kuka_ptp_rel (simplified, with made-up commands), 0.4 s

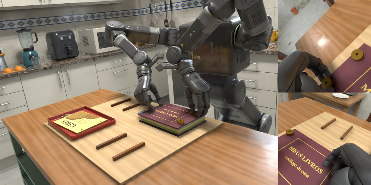R joints 114 35 -123 122 -136 33 -71, 430 -3 56, -13 46 -88, 96 28 1, 31, tips 17 15 124, 16 79 126, 6 44 72, -10 40 64, -21 39 58. L joints 131 15 -134 119 99 -83 164, 392 169 58, -1 0 -100, -22 -98 0, 18, tips 16 -31 124, 24 -63 125, 6 -63 125, -10 -40 63, -21 -39 57. Torso joints 240. Base. Camera 1058 671 395, -61 -74 -29, -75 65 -12

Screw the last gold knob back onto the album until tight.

R: PTP_REL {A1 0.09, A2 0.07, A3 -0.04, A4 0.06, A5 0.01, A6 -0.03, A7 0.00}
R: GRIP(31.7)
L: PTP_REL {A1 -6.21, A2 19.09, A3 7.05, A4 15.48, A5 -33.54, A6 0.63, A7 -32.19}
L: GRIP(2.6)
L: SET_thumb({thumb_x -0.8, thumb_y -3.3, thumb_z -1.0})
L: SET_index({index_x -0.5, index_y 2.3, index_z -0.7})
L: SET_middle({middle_x 0.3, middle_y 2.9, middle_z -0.5})
L: SET_ring({ring_x 0.1, ring_y 0.1, ring_z -3.6})
L: SET_little({little_x 0.0, little_y -1.0, little_z -2.8})
